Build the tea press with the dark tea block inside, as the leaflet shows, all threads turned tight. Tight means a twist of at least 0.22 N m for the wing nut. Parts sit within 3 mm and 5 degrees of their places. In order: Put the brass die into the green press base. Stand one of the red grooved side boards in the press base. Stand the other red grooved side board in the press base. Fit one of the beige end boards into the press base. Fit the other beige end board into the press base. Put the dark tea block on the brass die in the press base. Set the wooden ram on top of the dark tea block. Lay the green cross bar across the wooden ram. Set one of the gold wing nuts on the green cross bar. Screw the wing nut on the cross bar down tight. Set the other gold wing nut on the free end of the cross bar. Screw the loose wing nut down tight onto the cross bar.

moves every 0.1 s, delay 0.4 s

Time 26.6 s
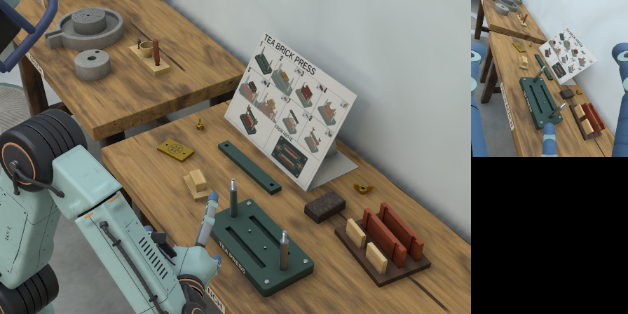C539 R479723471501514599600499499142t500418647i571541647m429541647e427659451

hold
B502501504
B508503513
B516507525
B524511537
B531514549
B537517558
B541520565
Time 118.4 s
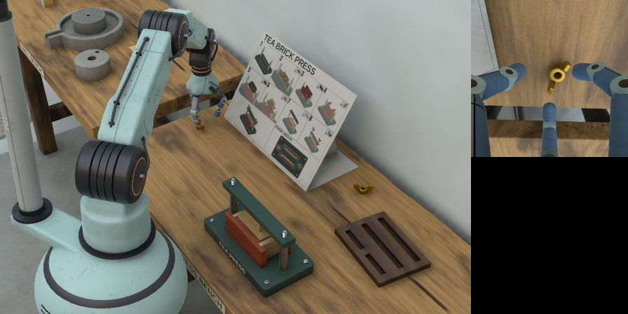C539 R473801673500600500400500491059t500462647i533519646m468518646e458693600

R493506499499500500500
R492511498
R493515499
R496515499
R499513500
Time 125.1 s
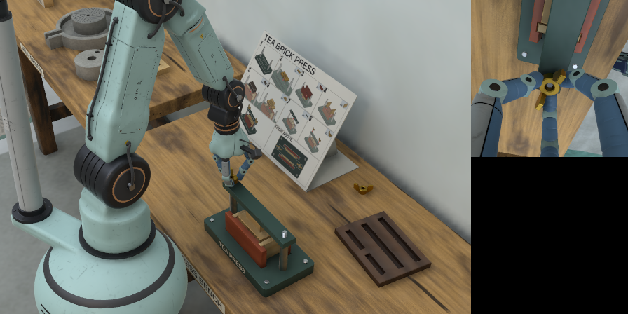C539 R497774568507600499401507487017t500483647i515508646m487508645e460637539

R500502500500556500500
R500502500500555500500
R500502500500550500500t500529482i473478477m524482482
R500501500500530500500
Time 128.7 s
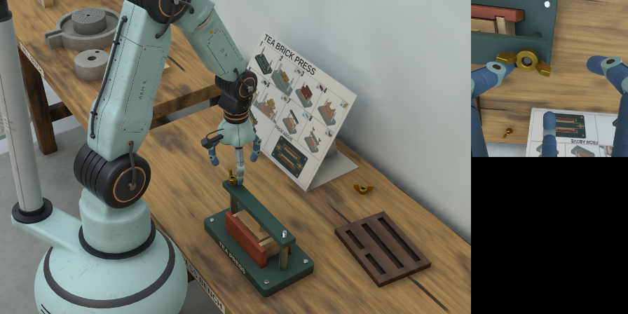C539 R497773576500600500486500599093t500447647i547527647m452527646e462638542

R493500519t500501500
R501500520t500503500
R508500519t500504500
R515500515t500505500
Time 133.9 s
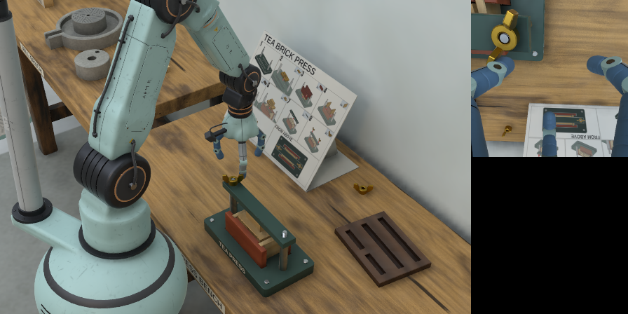C539 R502774582500600500491500600091t500448647i547528647m452527646e466641546

R489500495500503500500t500496500
R497500498499519500500
R504500499499535501500t500496500
R506500498500539501500
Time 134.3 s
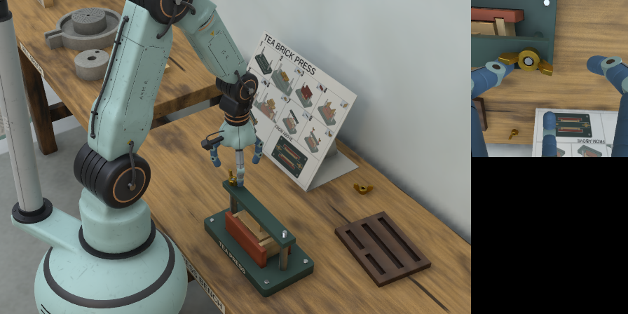C539 R499774576501600501491499600092t500447646i547528647m452527646e464639543

R504500498500535500500
R500500498499525500500
R497501500499516500500
R495501501500513500500
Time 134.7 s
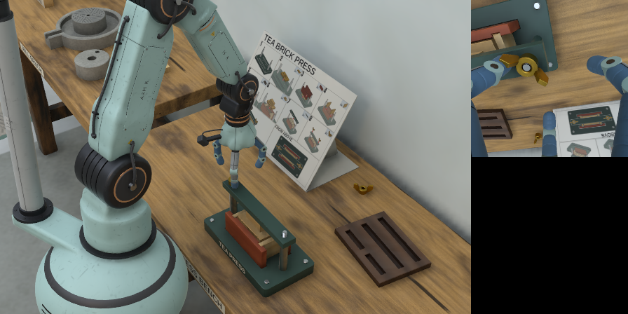C539 R501774575500600501529499596094t500444646i547528647m452527646e464639543

R495500501500512500500t500499500
R495500501499512500500
R495500501499513500500
R495500502500513500500
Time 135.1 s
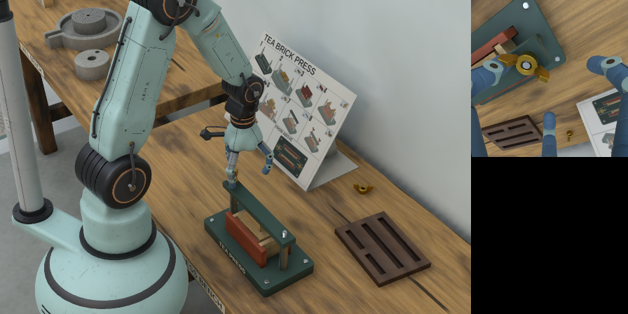C539 R503774574500600501550499587094t500444646i547528647m452527646e465640543

R495500502500512500500t500499500
R494500502500511500500
R494501503500512501500
R495501503499512501500
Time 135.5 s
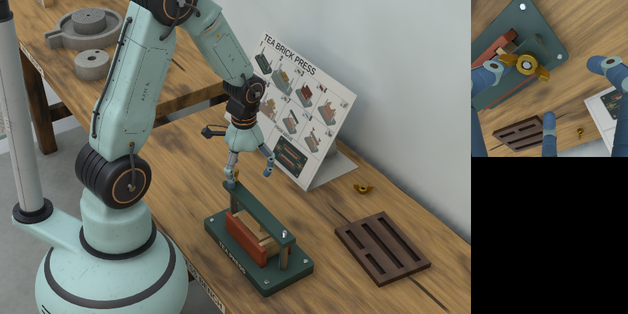C539 R504774573501600500559499581094t500445647i547528647m452527646e465640542

R495500503499512500500
R494500504500511500500
R494500504500510500500
R498500502500499500500
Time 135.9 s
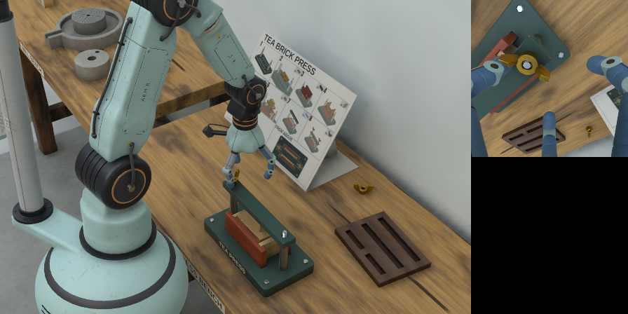C539 R505774573500600500566500575094t500445647i547528647m452527646e466640542

hold
hold
hold
hold
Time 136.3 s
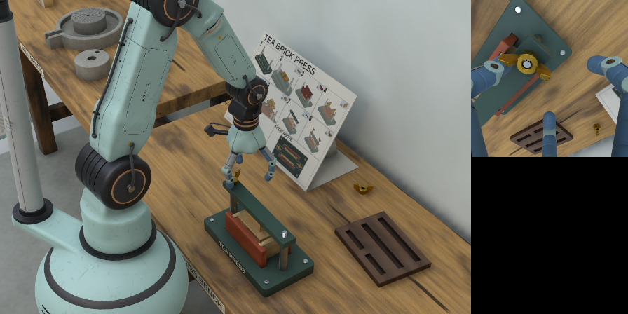C539 R505774572500600501567500575094t500445647i547528647m452527646e466640542

R499500499499511500500
R501500496499519500500
R500500496499521500500t500499500
R499500498499519500500
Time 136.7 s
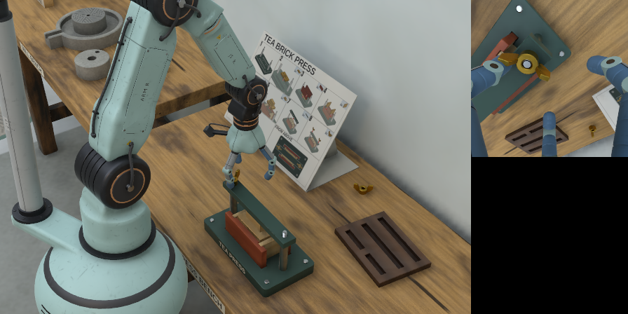C539 R505774572500600501566499575094t500445647i547528647m452527646e466640542

R497500500500513500500
R496500503t500497500
Rt500496500
Rt500495500
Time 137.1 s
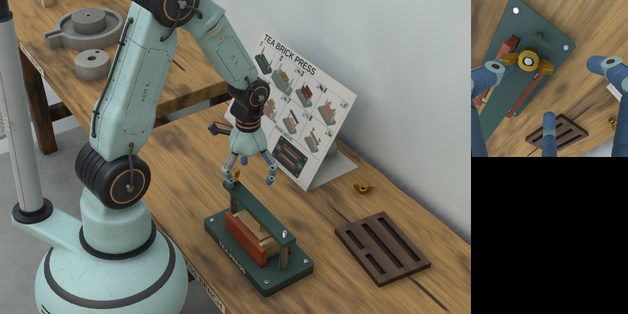C539 R506774569500600500582500557093t500447647i547528647m452527646e467640541

hold
Rt500494500
R496500504499504499500t500504500i496497499m506497500
R499499503499499499500t500511500i490494500m511494500
R502497503500494500500t500511500i490494500m511494500
R503492502500496500500t500512500i490494500m510494500
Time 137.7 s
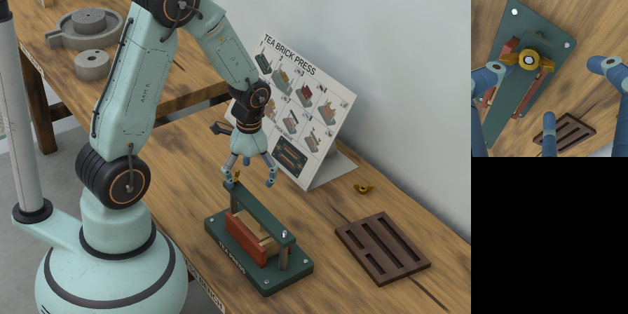C539 R507774569500600500583500555092t500447647i547528647m452527646e467640541

R504487500500499500500t500512500i489494500m510494500
R512485503501499499500t500507500i490494500m510494500
R524486507502498497500t500508498i491495498m509495498
R538495512504495493500t500503500i496498500m503498500
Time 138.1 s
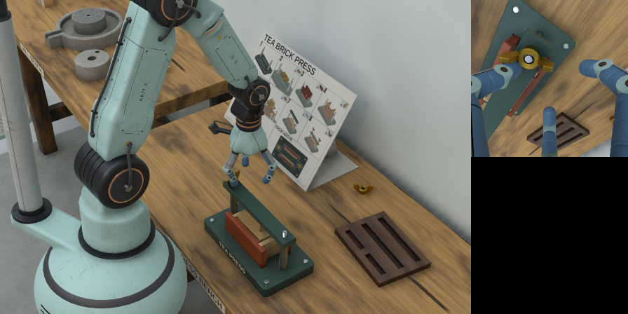C539 R507773570500600500579500561068t500459647i537521647m463521647e466639540

R549504515507492488500t500509498i491495497m509495497
R554509516508490485500t500516495i481489492m518489493
R554512516506487484500t500499501i502501501m498501501
R554514516503484487500
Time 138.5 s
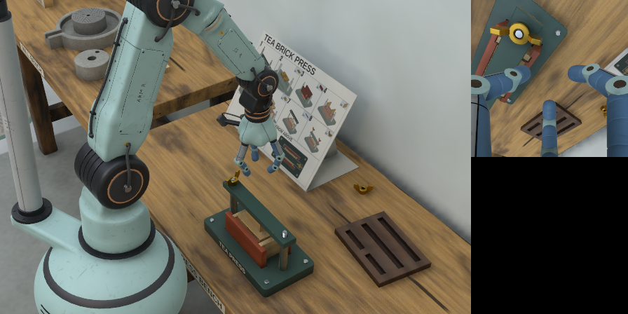C539 R517767573506600503576494564046t500469646i527515646m473515646e467639539

R555514516499482491500
R555516517496481493500
R554518518495481495500
R553520518493482500500
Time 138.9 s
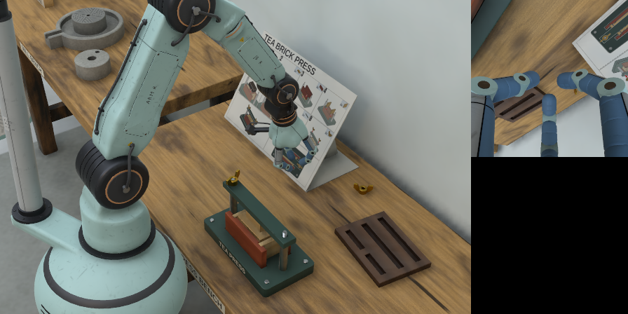C539 R541772579524596514560474576036t500473646i522513645m477513645e478645543

R551523518491484506500
R546527518491488510500
R541529517491491512500
R532530516492493511500
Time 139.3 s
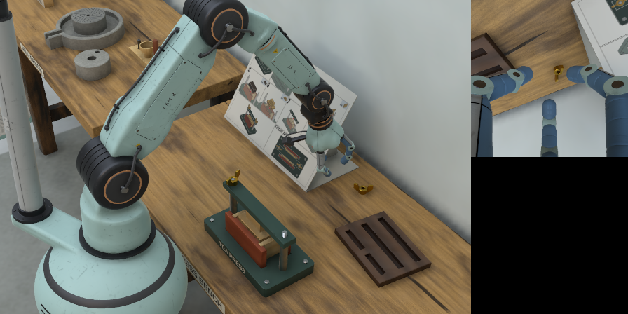C539 R565780587524596513534479592045t500470647i527515647m473515646e494660549

R522529514495495508500
R513524510498497505500
R506518507499498502500
R503509504
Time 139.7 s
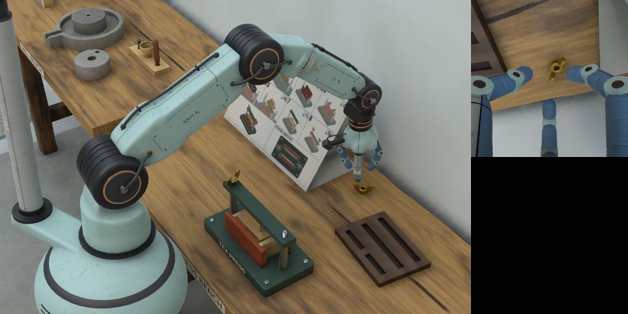C539 R583792594505600502522497598046t500470647i527516647m473515646e512688557

R501503501
hold
hold
R500504502501500500500
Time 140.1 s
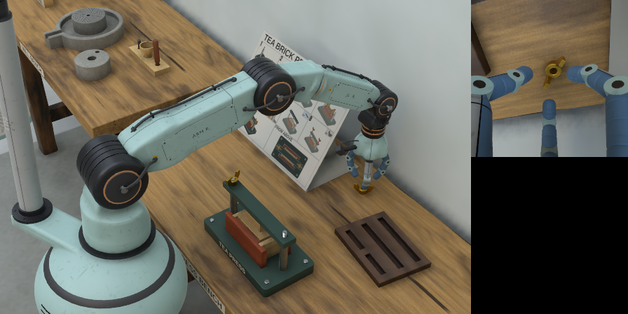C539 R586801597500600499518501598046t500470647i527516647m473515646e516704559

R499508504
R499513503
R500515502
R500515501
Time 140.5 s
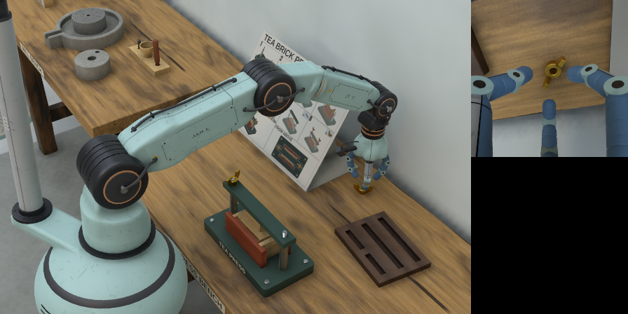C539 R586801597500600500518500598046t500470647i527516647m473515646e516704559

R499513501
R500509501
R500506500
hold
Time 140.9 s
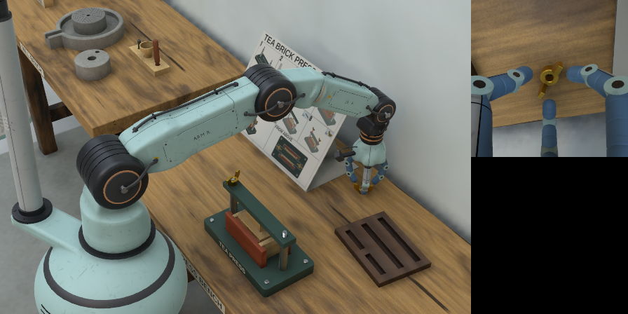C539 R586808598500600500518500598046t500470647i527516647m473515646e517709560

hold
hold
Rt500513500i489494500m510494500
hold
